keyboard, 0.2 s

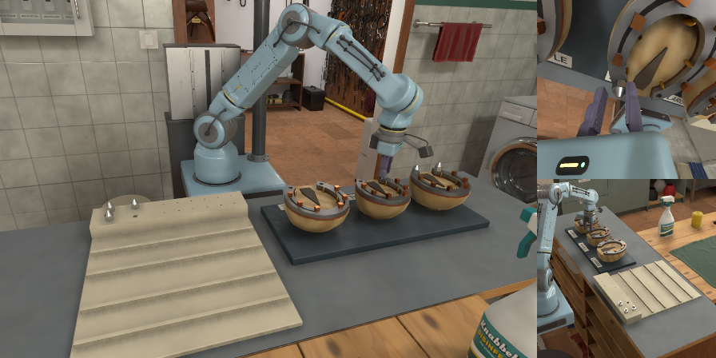R 305 366 817, -1 100 1, -56 0 -83, 28. Base. Camera 486, 1 44 90, 100 -3 0

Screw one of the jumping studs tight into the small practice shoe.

> d1 r1 s4 q13
